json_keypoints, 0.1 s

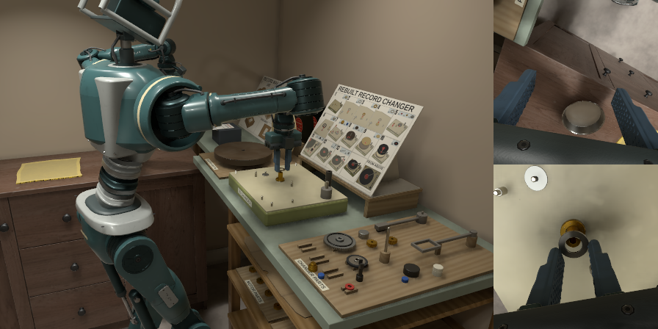R 465 -157 106, 0 0 -100, 97 -25 1, 27. L 308 330 252, 0 0 -100, -100 1 0, 80. Base. Camera -397 -1093 583, 57 75 -35, 80 -60 1
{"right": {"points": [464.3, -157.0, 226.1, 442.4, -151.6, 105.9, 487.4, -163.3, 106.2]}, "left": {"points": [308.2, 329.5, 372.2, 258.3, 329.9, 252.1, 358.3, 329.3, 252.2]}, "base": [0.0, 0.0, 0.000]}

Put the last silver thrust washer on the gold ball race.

{"right": {"points": [463.0, -156.5, 218.1, 453.8, -154.6, 98.0, 473.2, -159.6, 98.1]}, "left": {"points": [308.1, 329.5, 372.1, 258.3, 329.9, 252.0, 358.3, 329.3, 252.2]}}
